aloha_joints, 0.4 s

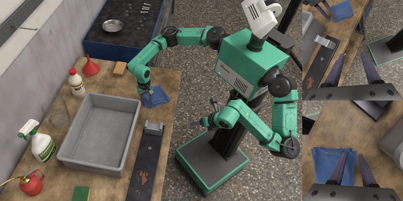R joints 61 61 -70 81 -94 83 -60, 449 -255 34, -6 14 -99, 97 -22 -9, 33. L joints 30 45 -27 136 84 -92 139, 378 55 162, 1 -56 -83, -95 25 -18, 46. Torso joints 839. Camera 933 463 1116, -37 -52 -77, -83 56 2
[0.527, 0.792, -0.473, 2.378, 1.463, -1.613, 2.425, 0.57, 1.056, 1.057, -1.214, 1.406, -1.647, 1.452, -1.041, 0.41, 0.839]

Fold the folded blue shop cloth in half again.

[0.527, 0.792, -0.473, 2.378, 1.463, -1.613, 2.425, 0.57, 1.038, 1.044, -1.221, 1.385, -1.655, 1.425, -1.049, 0.41, 0.839]
